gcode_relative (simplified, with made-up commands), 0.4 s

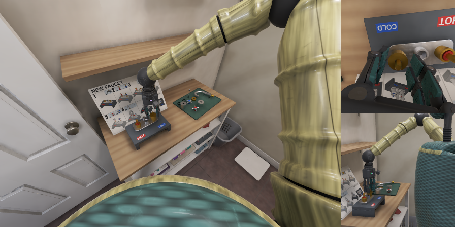R 602 136 131, 0 0 -100, -29 96 0, 46. Base. Head 3 46. Camera 131 4 616, 70 4 -72, 5 -100 0

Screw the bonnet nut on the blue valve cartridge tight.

G91 G1 X-0.5 Y0.0 Z0.2 A0.0 B-0.1 C47.3 S46.0
